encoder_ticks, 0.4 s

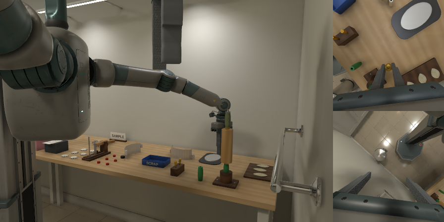R joints 5 111 29 130 -51 100 -132, 327 -407 528, 0 0 -100, 0 100 0, 128. L joints 88 35 -122 48 -68 66 129, 750 450 121, -1 0 -100, 85 52 -1, 23. Torso joints 782. Base. Camera 280 -780 491, 13 98 -11, 99 -14 0
2107,3314,2376,3524,1463,3185,544,128,3054,2450,665,2593,1277,2796,3520,23,782,0,0,2048

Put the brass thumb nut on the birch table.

2108,3314,2376,3524,1464,3186,544,128,2926,2386,698,2437,1297,2746,3443,0,782,0,0,2048
